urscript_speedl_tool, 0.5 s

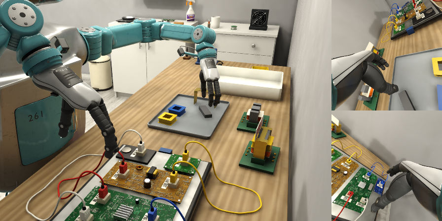R -145 281 474, 0 100 0, 87 0 -49, 96, tips 15 -12 123, 21 106 124, 4 106 125. L 146 417 979, 0 100 0, -26 0 97, 63, tips 15 -8 124, 21 -85 125, 4 -85 125. Base. Camera 516, 0 43 90, 100 0 0

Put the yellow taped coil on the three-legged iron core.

speedl(in_tool([0.000, 0.000, 0.000, 0.00, 0.00, 0.00]), a=5) # right
rq_move(0) # right
set_thumb([0.000, 0.000, 0.000]) # right
set_index([0.000, 0.000, 0.000]) # right
set_middle([0.000, 0.000, 0.000]) # right
speedl(in_tool([0.186, 0.055, 0.001, -0.01, 0.00, 1.02]), a=5) # left
rq_move(90) # left
set_thumb([0.000, 0.000, 0.000]) # left
set_index([0.000, 0.000, 0.000]) # left
set_middle([0.000, 0.000, 0.000]) # left
set_base([0.000, 0.000, 0.000])
